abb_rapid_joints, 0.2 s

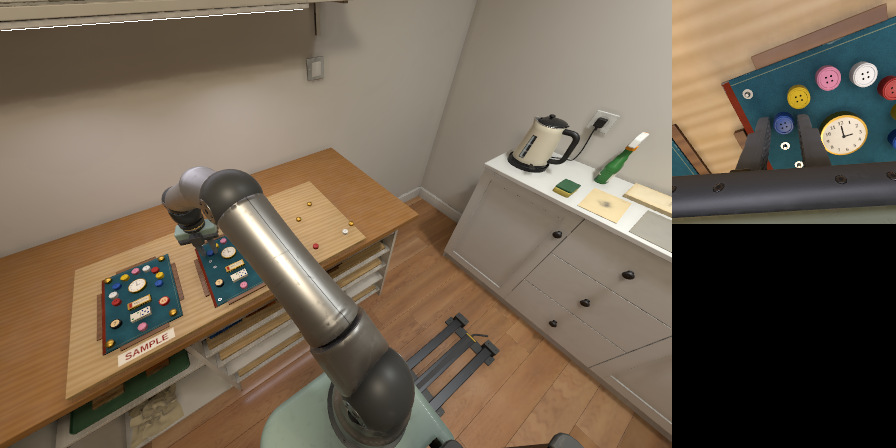R joints -12 54 7 70 -6 57 34, 665 174 39, 0 0 -100, -26 -97 0, 26. Torso joints 486. Base. Camera 0 105 699, 58 -39 -72, -56 -83 0
MoveAbsJ [-11.8,54.0,6.7,69.8,-6.4,56.8,34.3], vmax, fine, tool0;
g_MoveTo 26.4;
Set_torso [486.4];
Set_base [0.0,0.0,0.0];

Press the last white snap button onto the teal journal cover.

MoveAbsJ [-11.2,51.6,6.8,70.5,-6.1,58.4,33.7], vmax, fine, tool0;
g_MoveTo 32.4;
